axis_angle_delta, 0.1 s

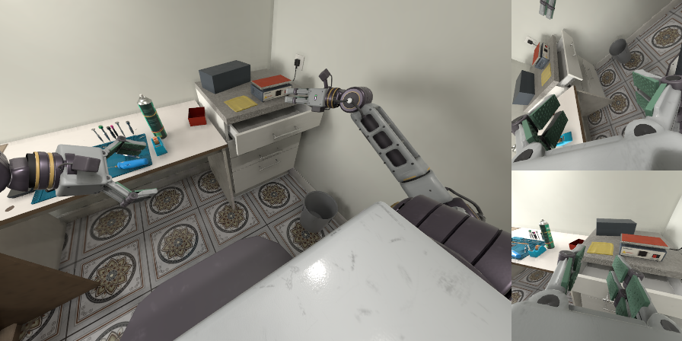R 602 -511 1049, 94 23 -25, 16 -95 -25, 50. L 477 49 1029, 22 -75 -62, -90 10 -43, 112. Camera 93 -41 1340, 59 -34 -73, -50 -87 0

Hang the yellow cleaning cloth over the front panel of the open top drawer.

right position: 3.9 0.6 -1.1; rotation: -0.12 -0.94 -0.31 9.6
left position: 0.0 0.0 0.0; rotation: -0.89 -0.42 -0.18 0.1
